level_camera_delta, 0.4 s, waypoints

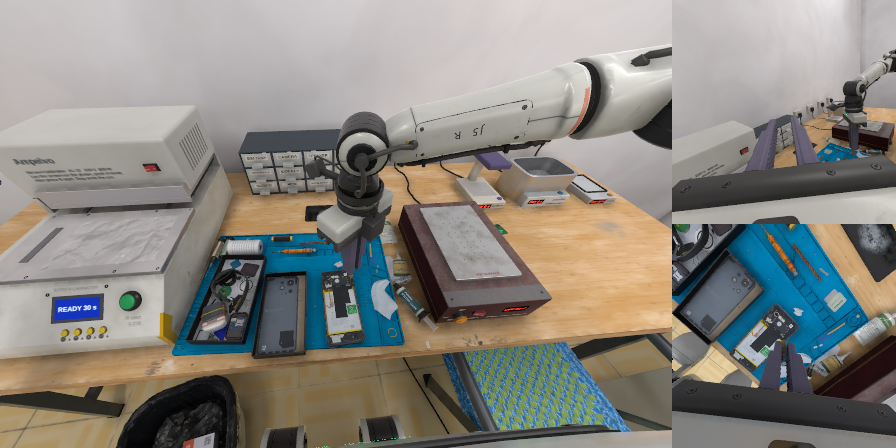R 32 387 261, 0 100 0, 72 0 69, 9. L -370 126 195, 62 -1 79, 79 0 -62, 24. Base. Head -5 46. Camera 480, 0 72 70, 100 0 0

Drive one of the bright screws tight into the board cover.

R501502499499610500491 L500500500
